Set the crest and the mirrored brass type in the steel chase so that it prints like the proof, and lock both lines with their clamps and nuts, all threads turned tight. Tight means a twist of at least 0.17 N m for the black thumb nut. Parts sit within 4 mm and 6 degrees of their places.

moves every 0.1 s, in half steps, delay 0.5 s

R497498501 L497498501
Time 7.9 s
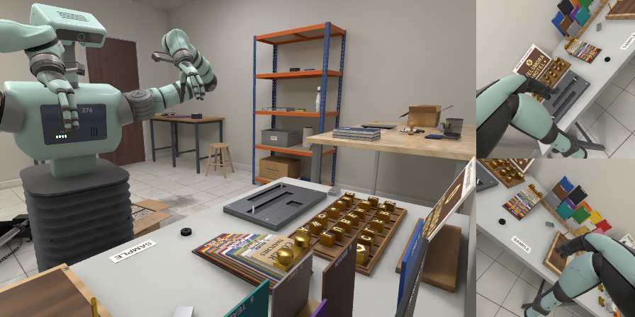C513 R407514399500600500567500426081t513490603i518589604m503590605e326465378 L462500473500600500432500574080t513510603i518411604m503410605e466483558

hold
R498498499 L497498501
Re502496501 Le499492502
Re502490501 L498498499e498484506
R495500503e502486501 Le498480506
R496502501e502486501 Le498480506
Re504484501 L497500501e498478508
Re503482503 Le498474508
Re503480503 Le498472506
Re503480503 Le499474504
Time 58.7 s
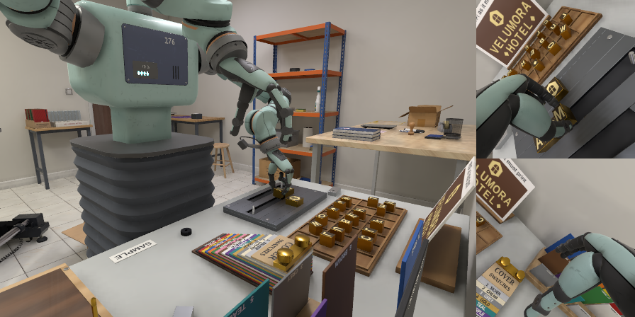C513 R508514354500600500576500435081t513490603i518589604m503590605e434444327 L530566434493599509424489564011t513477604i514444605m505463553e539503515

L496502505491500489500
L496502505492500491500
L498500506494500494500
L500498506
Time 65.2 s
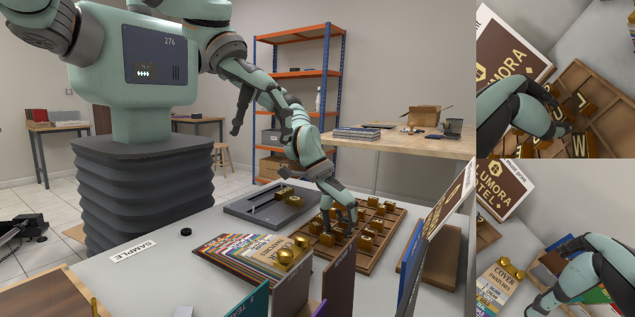C513 R508514354500600500576500435081t513490603i518589604m503590605e434444327 L553570381500600500424500566011t513477605i513443605m506464561e540510470

L469452559503500503500e520482550
L457470583503500503500e513492567
L452486592505500504500m500500498
L452496594505500506500
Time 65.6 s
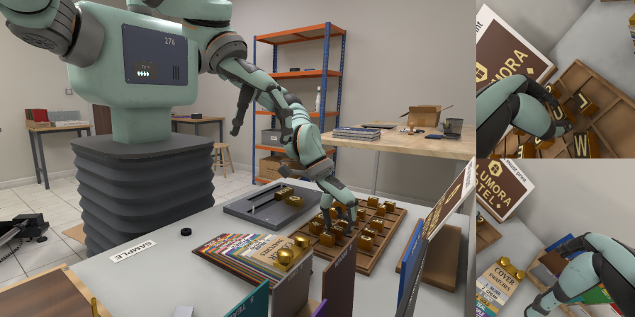C513 R508514354500600500576500435081t513490603i518589604m503590605e434444327 L553568381500600500425500566010t513476604i514444605m506464558e541509470

L449502595506500506500
L449504595507500504500
L450506593507500504500m500499499e492492571
L451510589505500506500e492488567
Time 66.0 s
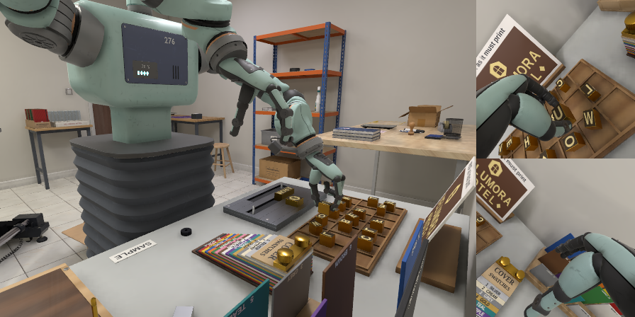C513 R508514354500600500576500435081t513490603i518589604m503590605e434443327 L546558394498600501425498566010t513476604i514444605m506464555e544506485

L455514582505500506500
L469524557
L484534531504500501500
L492526512
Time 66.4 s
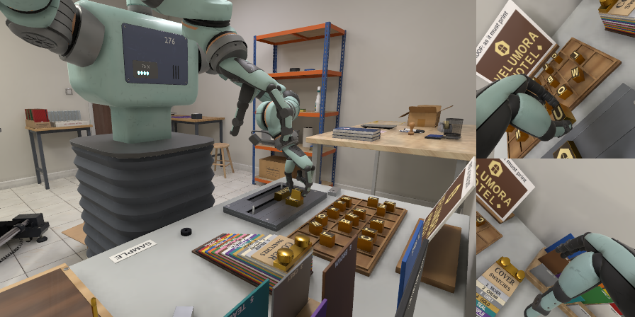C513 R508514354500600500576500435081t513490603i518589604m503590605e434443327 L536558413496600505425494566010t513476604i514444605m506464554e543506498

hold
hold
hold
hold
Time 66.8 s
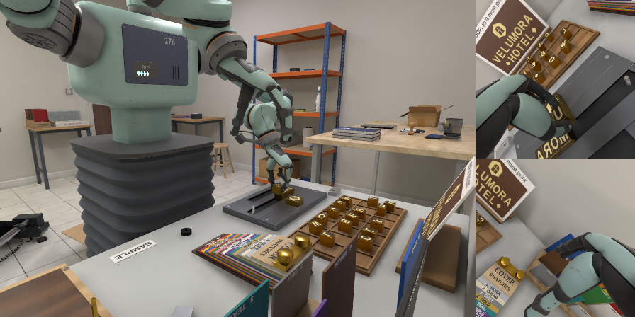C513 R508514354500600500576500435081t513490603i518589604m503590605e434444327 L528562429493599507425490565010t513476604i514444605m506463553e540504511

hold
L497502501500496500500
L497506501500494500500
L497506501
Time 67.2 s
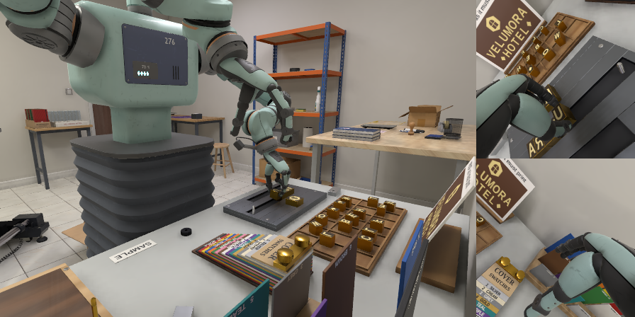C513 R509514354500600500576500435081t513490603i518589604m503590605e434444327 L527566431492599508425489565010t513476604i514444605m506463553e539506512

L497504501499500497500
L500502500497500497500
L500500500495500494500
L499500502494500492500
L497502503491500489500
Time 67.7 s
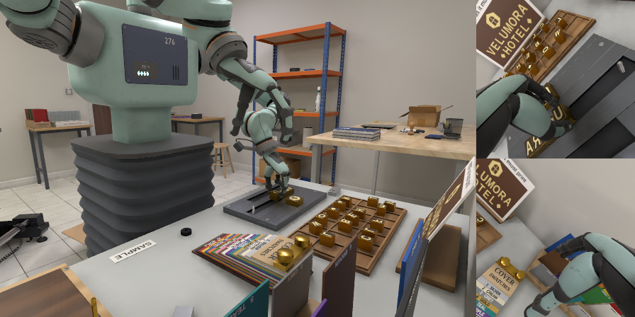C513 R509514354500600500576500435081t513490603i518589604m503590605e434444327 L527567431492599508423489563010t513476604i514444605m506463553e538507512

L496502505492500491500
L498502508495500494500
L500500506497500497500
L501498504
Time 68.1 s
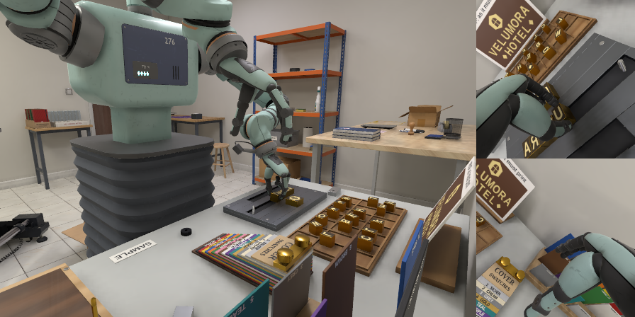C513 R508514354500600500576500435081t513490603i518589604m503590605e434444327 L527568431495600505423493564010t513477604i514444605m506463553e537508512

L499496504t502487497i501512497m500499500
hold
hold
hold
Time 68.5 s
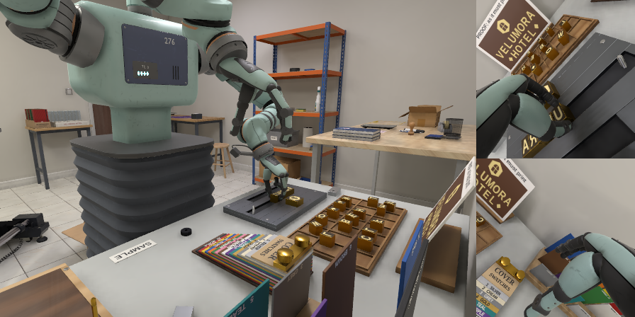C513 R509514354500600500576500435081t513490603i518589604m503590605e434444327 L527569432501600500423500564011t513477604i514444605m506463553e535509515

Lt501491498i501510498
Lt500497499i500503499
Lt500501500i500499500
Lt500501500i500499500
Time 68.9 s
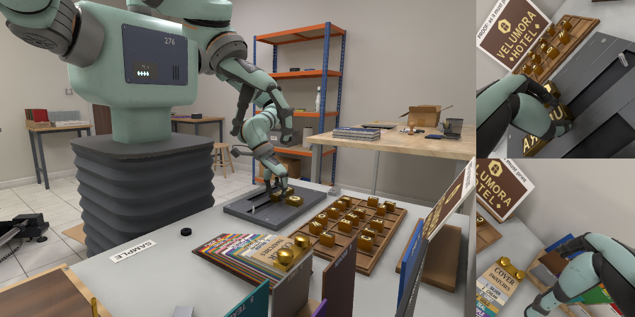C513 R508514354500600500576500435081t513490603i518589604m503590605e434444327 L527569432501600500423501564011t513476604i513443605m506462553e535508516

Lt500502500i500498500
Lt500502500i500498500
Lt500502500
Lt500503500m500501502
L498494499m500501505
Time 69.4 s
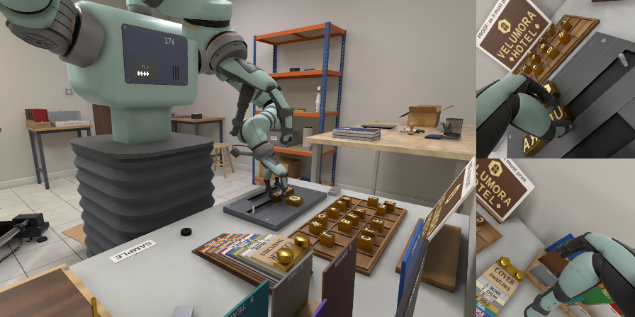C513 R508514354500600500576500435081t513490603i518589604m503590605e434444327 L527569432501600500423501564014t513478604i513441605m506462553e535508516

L499472497m500502506
L501450490m500501506e516484490
L511452459m500500505e522492463
L523464427e522506436
L528478410500502500500e519514420
L527488406e516512417
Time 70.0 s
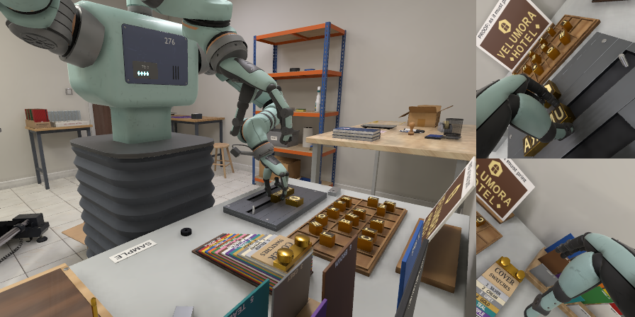C513 R509514354500600500576500435081t513490603i518589604m503590605e434444327 L527568432501600500423501564017t513481604i513440605m506463556e535508516

L527492406500502500500
L528492404
L527494406498502499500
L529496406
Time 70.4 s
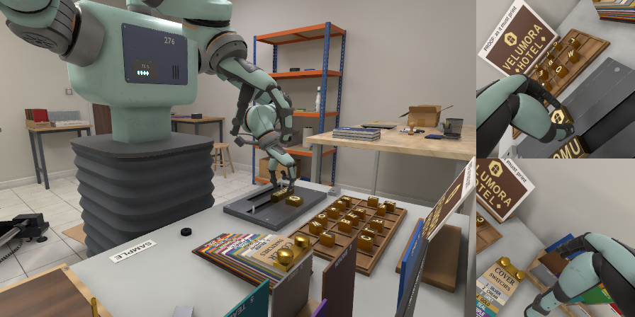C513 R508514354500600500576500435081t513490603i518589604m503590605e434443327 L531559421501600500423500564017t513481604i513439605m506463562e539507508

L528496410498502499500e500490420
L526496418e498486426
L520498435
L514496454498502499500
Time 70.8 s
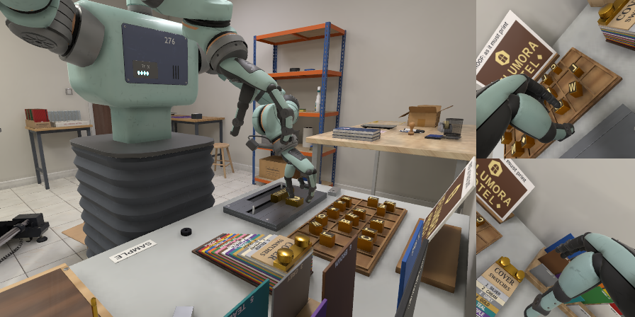C513 R508514354500600500576500435081t513490603i518589604m503590605e434443327 L539558397500600501424500565017t513481604i513439605m506463562e542510484

L507496477
hold
hold
hold
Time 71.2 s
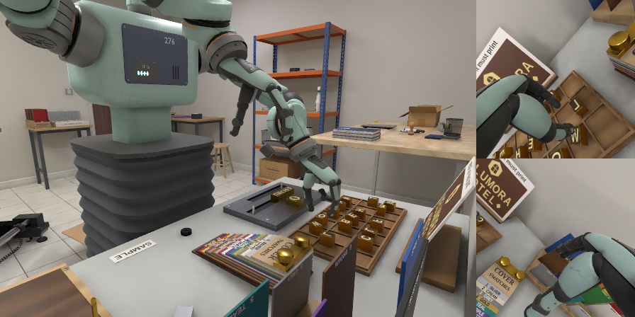C513 R508514354500600500576500435081t513490603i518589604m503590605e434443327 L545558379500600501425499566017t513481604i513439605m506463562e541507468

L497512501
L497526501
L499534502
L499536502
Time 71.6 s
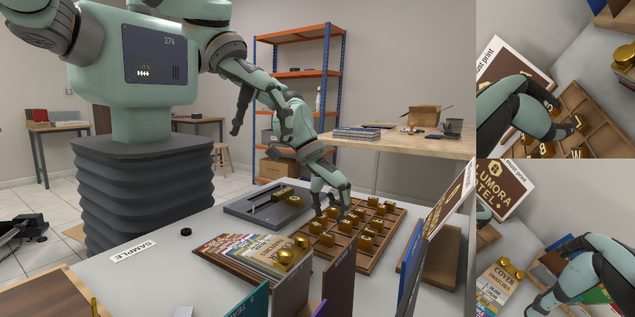C513 R508514354500600500576500435081t513490603i518589604m503590605e434443327 L546558376500600500425500567017t513481604i513439605m506463562e540507465

L499532502
L497524501
L497512501
hold
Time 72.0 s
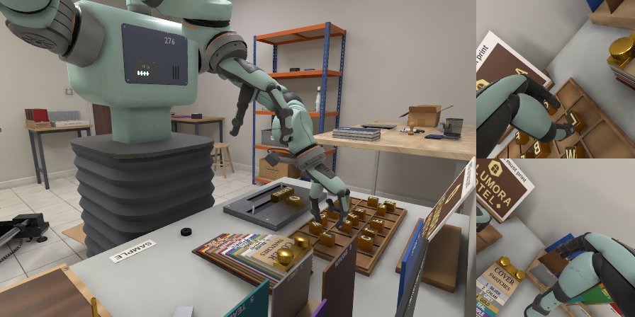C513 R508514354500600500576500435081t513490603i518589604m503590605e434443327 L546564376500600500425500567017t513481604i513439605m506463562e539509465

hold
hold
hold
Lt500497500i500502500
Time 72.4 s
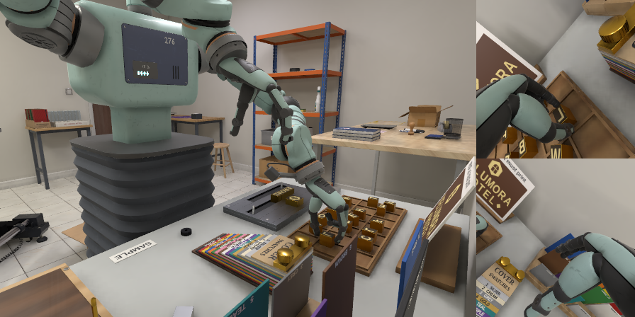C513 R508514354500600500576500435081t513490603i518589604m503590605e434443327 L546570376500600500425500567017t513481604i513439605m506463562e537511464

Lt500495500i500505500
hold
Lt500498500i500502500
Lt500494498i500506498m500500499
Lt500489497i501511497m500500497
L499492502t501487496i502512496
L499468502t501487497i502512497m500500497
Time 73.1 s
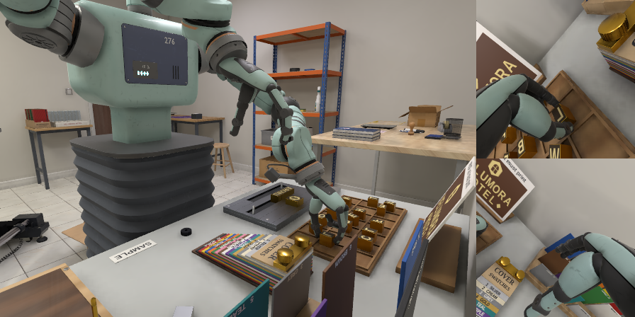C513 R508514354500600500576500435081t513490603i518589604m503590605e434443327 L546570376500600500425500567013t513478605i513442606m506463562e537511465

L496446507m500500497e517480505
L483444534501500503500e523482528
L471454566503500505500m500500497e521492555
L464472587503498505500e513502571
L459488596505498504500e508504576
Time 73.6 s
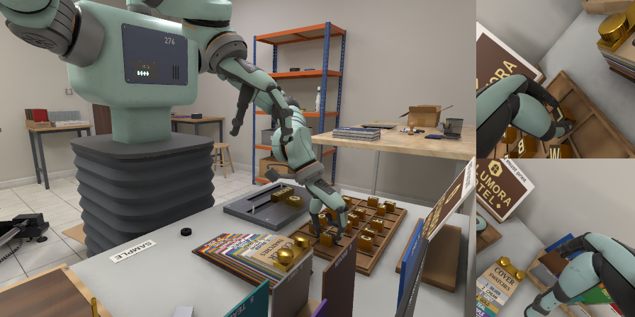C513 R508514354500600500576500435081t513490603i518589604m503590605e434443327 L546569376500600500425500567011t513477604i513444605m506463560e537511465

L456498599505500506500i501513496m500500498e503504576
L457502598505500506500e499502577
L459504598506500506500e495498576
L459506598506498506500m500499499e493494577
